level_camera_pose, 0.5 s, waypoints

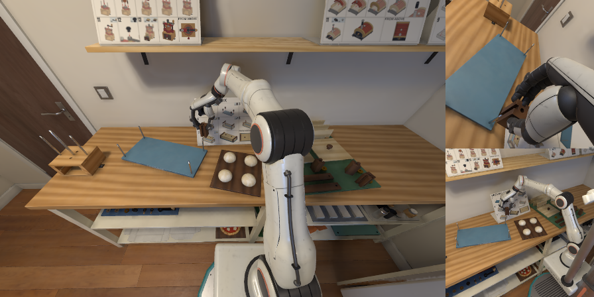R -104 468 656, 0 100 1, -96 0 27, 30, tips 22 41 176, 33 93 177, 9 92 178, -14 61 79, -31 60 73. Base. Head 0 44. Camera 1563, 0 70 72, 100 0 0
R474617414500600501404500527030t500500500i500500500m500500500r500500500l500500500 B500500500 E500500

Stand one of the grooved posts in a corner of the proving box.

R472621415498600501404498527015t503531489i498484495m499483493l501499501
